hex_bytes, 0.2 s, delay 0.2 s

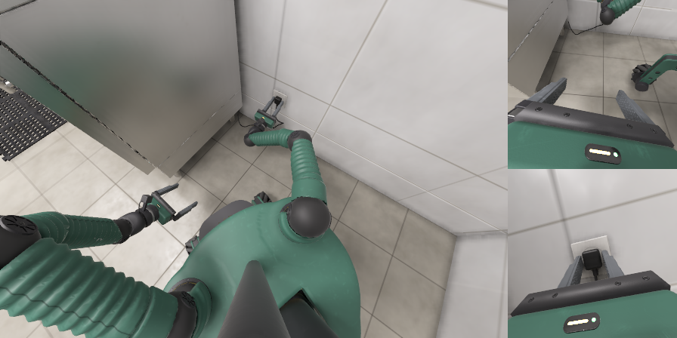R 129 686 719, 56 -26 79, 82 1 -58, 43. L -300 718 202, 44 65 62, 75 10 -65, 110. Base. Camera 985, 0 91 42, 100 0 0

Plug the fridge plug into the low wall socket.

80D8017A8800800800745800800800800800800000800800800
